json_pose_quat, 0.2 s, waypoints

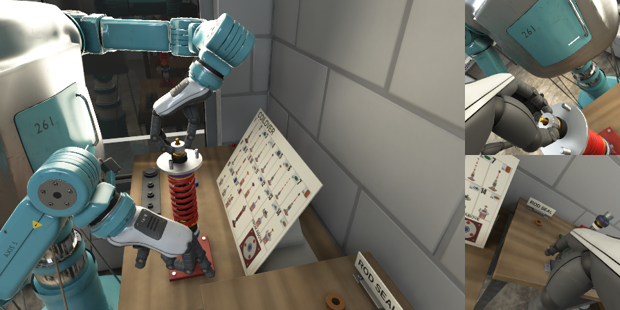R 439 -220 920, 0 14 -99, 100 -4 0, 72, tips 15 -12 123, 16 105 124, 6 44 74. L 399 -19 1037, 0 0 -100, 92 40 -1, 19, tips 16 -29 124, 23 -63 125, 5 -62 125. Base. Camera 573 -535 1329, -10 85 -51, 99 12 0
{"right": {"position": [0.439, -0.220, 0.920], "rotation": [0.048, -0.721, -0.689, -0.049], "gripper": 0.072, "thumb": [0.015, -0.012, 0.123], "index": [0.016, 0.105, 0.124], "middle": [0.006, 0.044, 0.074]}, "left": {"position": [0.399, -0.019, 1.037], "rotation": [0.001, -0.547, -0.837, 0.003], "gripper": 0.019, "thumb": [0.016, -0.029, 0.124], "index": [0.023, -0.063, 0.125], "middle": [0.005, -0.062, 0.125]}, "base": [0.000, 0.000, 0.000]}

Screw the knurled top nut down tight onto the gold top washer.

{"right": {"index": [0.016, 0.106, 0.124]}, "left": {"position": [0.400, -0.019, 1.037], "rotation": [-0.002, -0.670, -0.743, 0.000], "gripper": 0.006, "thumb": [0.016, -0.030, 0.123], "index": [0.024, -0.063, 0.125]}}
